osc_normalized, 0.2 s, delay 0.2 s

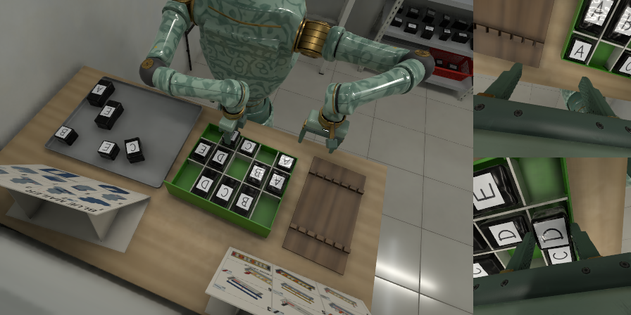R 427 80 86, 0 0 -100, -100 5 0, 56. L 415 360 179, 0 1 -100, 0 -100 -1, 89. Base. Camera 937 265 880, -47 -15 -87, -37 93 4

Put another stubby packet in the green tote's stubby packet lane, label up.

[0.000, 0.001, -0.043, 0.012, 0.002, 0.001, -0.28, 0.000, 0.000, 0.000, 0.000, 0.000, 0.000, -0.61, 0.000, 0.000, 0.000]
